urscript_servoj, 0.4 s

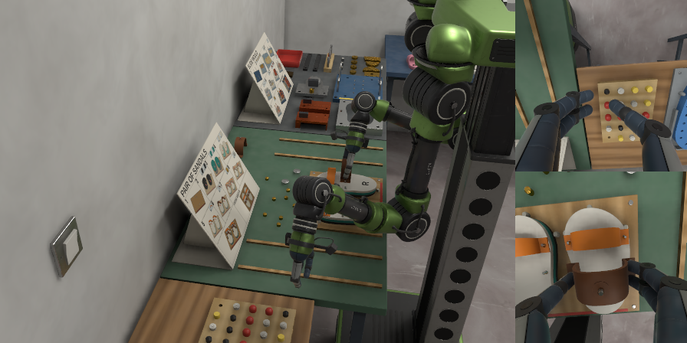R joints 4 -34 142 41 -100 94, 269 -160 95, 14 0 -99, 0 -100 0, 69, tips 0 -43 145, 12 43 147, -12 43 147. L joints 32 -3 130 -29 -96 -143, 357 460 152, 0 0 -100, 16 99 0, 22, tips 0 20 145, 12 -19 147, -12 -19 147. Torso joints 638. Base. Camera 270 1445 1139, 16 -81 -56, -98 -19 0
servoj([0.0646, -0.5945, 2.4733, 0.7189, -1.7398, 1.6357]) # right
rq_move(116) # right
set_thumb([0.000, -0.043, 0.145]) # right
set_index([0.012, 0.043, 0.147]) # right
set_middle([-0.012, 0.043, 0.147]) # right
servoj([0.5656, -0.0555, 2.2606, -0.5053, -1.6789, -2.4925]) # left
rq_move(211) # left
set_thumb([0.000, 0.020, 0.145]) # left
set_index([0.012, -0.019, 0.147]) # left
set_middle([-0.012, -0.019, 0.147]) # left
set_torso([0.638])
set_base([0.000, 0.000, 0.0000])

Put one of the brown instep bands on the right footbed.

servoj([0.0609, -0.6219, 2.4543, 0.7114, -1.6951, 1.6074]) # right
rq_move(146) # right
set_thumb([0.000, -0.024, 0.142]) # right
set_index([0.012, 0.027, 0.145]) # right
set_middle([-0.012, 0.027, 0.145]) # right
set_thumb([0.000, 0.020, 0.146]) # left
set_base([0.000, 0.000, -0.0002])
